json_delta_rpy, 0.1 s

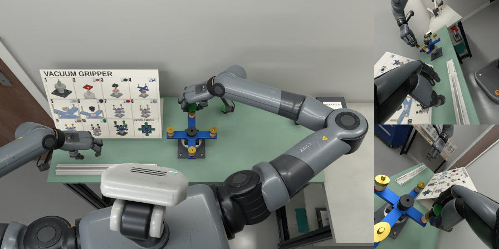R 490 -208 177, 10 7 -99, 26 96 9, 22, tips 17 29 123, 25 67 124, 6 67 124, -13 42 59. L 415 184 152, -1 0 -100, -9 100 0, 36, tips 17 -20 124, 26 -72 124, 6 -73 124, -13 -41 67. Camera -40 -46 1141, 43 -12 -89, -25 -97 0

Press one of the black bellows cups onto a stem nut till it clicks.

{"right": {"position": {"x": -0.4, "y": 0.1, "z": -2.9}, "grip": 0.07}}
